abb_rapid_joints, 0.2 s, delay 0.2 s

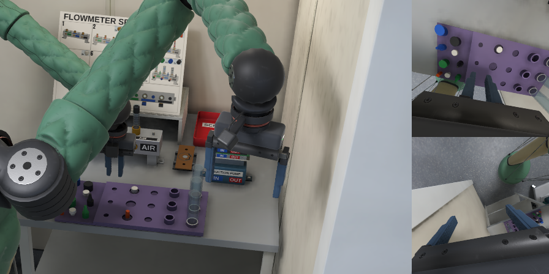R joints 121 14 52 130 49 91 26, 81 -649 565, 0 0 -100, 0 100 0, 110. L joints 104 4 -117 107 96 -62 110, 587 -195 125, 0 0 -100, 20 -98 0, 22. Torso joints 760. Base. Camera -871 -811 1272, 82 20 -54, 28 -96 7
T_ROB_R: MoveAbsJ [121.0,13.7,52.2,129.6,49.0,91.0,26.1], vmax, fine, tool0;
T_ROB_R: g_MoveTo 110.0;
T_ROB_L: MoveAbsJ [103.7,4.5,-116.8,107.2,96.0,-61.7,109.9], vmax, fine, tool0;
T_ROB_L: g_MoveTo 21.7;
Set_torso [759.5];
Set_base [0.0,0.0,0.0];

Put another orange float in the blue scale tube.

T_ROB_R: MoveAbsJ [121.0,13.6,52.1,129.6,48.9,91.0,26.1], vmax, fine, tool0;
T_ROB_L: MoveAbsJ [100.5,-2.3,-118.2,105.1,92.9,-59.7,115.9], vmax, fine, tool0;
